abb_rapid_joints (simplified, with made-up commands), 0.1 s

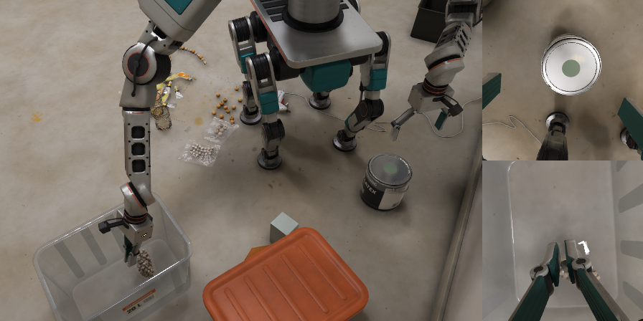R joints 59 48 -50 42 56 -30 -103, 487 -725 146, 16 -31 -94, -89 -45 0, 9. L joints 42 27 -38 123 60 -124 89, 426 202 347, 0 0 -100, 0 -100 0, 144. Torso joints 12. Camera 1157 -538 1301, -63 16 -76, 27 96 -2
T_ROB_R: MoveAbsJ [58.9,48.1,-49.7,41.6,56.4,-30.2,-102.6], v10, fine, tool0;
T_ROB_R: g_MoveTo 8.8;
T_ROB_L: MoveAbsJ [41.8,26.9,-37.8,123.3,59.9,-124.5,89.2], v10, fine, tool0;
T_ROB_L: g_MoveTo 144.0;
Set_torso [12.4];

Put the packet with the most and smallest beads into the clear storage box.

T_ROB_R: MoveAbsJ [64.0,40.0,-50.3,25.0,64.4,-24.0,-119.1], v800, fine, tool0;
T_ROB_R: g_MoveTo 4.9;
T_ROB_L: MoveAbsJ [41.8,27.0,-37.8,123.3,59.8,-124.4,89.1], v10, fine, tool0;
